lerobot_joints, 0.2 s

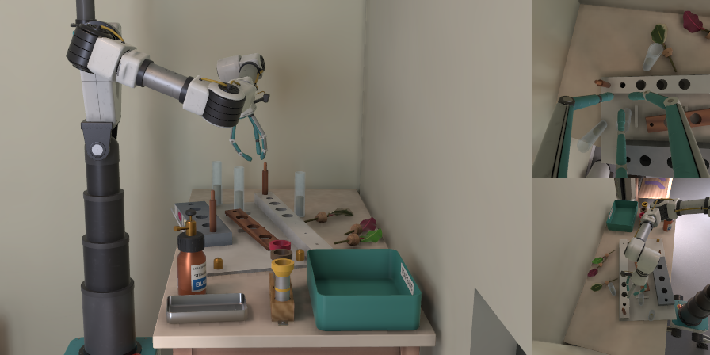R joints 68 17 -75 105 -123 89 9, 466 123 192, 27 20 -94, -26 -93 -27, 34, tips 0 -24 200, 20 11 200, -20 12 200. Torso joints 480. Base. Camera 442 -2296 705, 2 97 -24, 100 -2 0
{"j1.pos": 67.8, "j2.pos": 17.3, "j3.pos": -74.8, "j4.pos": 105.0, "j5.pos": -123.2, "j6.pos": 89.0, "j7.pos": 8.6, "grip.pos": 19, "thumb_x.pos": 0.0, "thumb_y.pos": -23.6, "thumb_z.pos": 199.5, "index_x.pos": 19.8, "index_y.pos": 11.5, "index_z.pos": 199.7, "middle_x.pos": -19.8, "middle_y.pos": 11.8, "middle_z.pos": 199.5, "t1.pos": 479.8, "forward.pos": 0.0, "left.pos": 0.0, "turn_left.pos": 0.0}

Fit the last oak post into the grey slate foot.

{"j1.pos": 68.3, "j2.pos": 10.0, "j3.pos": -75.0, "j4.pos": 95.6, "j5.pos": -124.1, "j6.pos": 86.9, "j7.pos": 7.1, "grip.pos": 19, "thumb_x.pos": 0.0, "thumb_y.pos": -23.6, "thumb_z.pos": 199.5, "index_x.pos": 20.0, "index_y.pos": 11.7, "index_z.pos": 199.7, "middle_x.pos": -19.0, "middle_y.pos": 11.1, "middle_z.pos": 199.2, "t1.pos": 479.8, "forward.pos": 0.0, "left.pos": 0.0, "turn_left.pos": 0.0}
